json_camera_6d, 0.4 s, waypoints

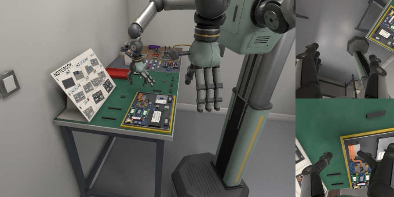R -64 -97 1174, 0 85 52, 96 15 -24, 65, tips 0 -42 145, 23 103 129, 0 41 147, -23 102 129. L 142 -20 535, 0 86 52, -17 -51 84, 126, tips 0 76 145, 23 -74 147, 0 -74 147, -23 -74 147. Base. Camera 620, 0 -85 -52
{"right": {"position": [-0.064, -0.097, 1.174], "rotation": [0.279, -0.502, 0.819, 0.960, 0.147, -0.237], "gripper": 0.065, "thumb": [0.000, -0.042, 0.145], "index": [0.023, 0.103, 0.129], "middle": [0.000, 0.041, 0.147], "ring": [-0.023, 0.102, 0.129]}, "left": {"position": [0.142, -0.020, 0.535], "rotation": [-0.985, 0.088, -0.150, -0.173, -0.511, 0.842], "gripper": 0.126, "thumb": [0.000, 0.076, 0.145], "index": [0.023, -0.074, 0.147], "middle": [0.000, -0.074, 0.147], "ring": [-0.023, -0.074, 0.147]}, "base": [0.000, 0.000, 0.000]}

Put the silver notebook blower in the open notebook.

{"right": {"position": [-0.068, -0.144, 1.252], "rotation": [-0.146, -0.518, 0.843, 0.989, -0.070, 0.128], "gripper": 0.067, "thumb": [0.000, -0.043, 0.145], "index": [0.023, 0.102, 0.129], "middle": [0.000, 0.041, 0.147], "ring": [-0.023, 0.102, 0.129]}, "left": {"position": [0.142, -0.020, 0.535], "rotation": [-0.985, 0.087, -0.150, -0.173, -0.509, 0.843], "gripper": 0.126, "thumb": [0.000, 0.076, 0.145], "index": [0.023, -0.074, 0.147], "middle": [0.000, -0.074, 0.147], "ring": [-0.023, -0.074, 0.147]}, "base": [0.000, 0.000, 0.000]}
